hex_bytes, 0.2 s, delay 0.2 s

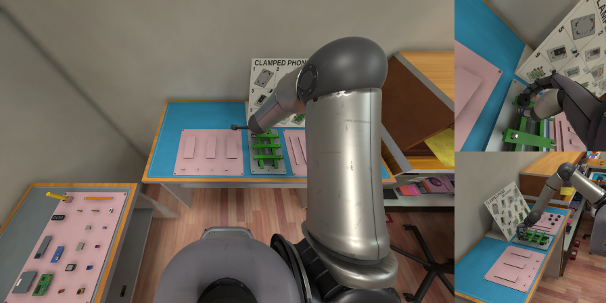R 123 547 424, 1 100 0, 32 0 95, 25, tips 11 21 104, 20 58 105, 6 58 105, -9 35 47. Base. Head 0 59. Camera 603, 0 86 52, 100 0 0

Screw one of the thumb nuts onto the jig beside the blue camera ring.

80480A7FE7F57FF326A2480C7F98008008008008008008008007FC82B800800800800800
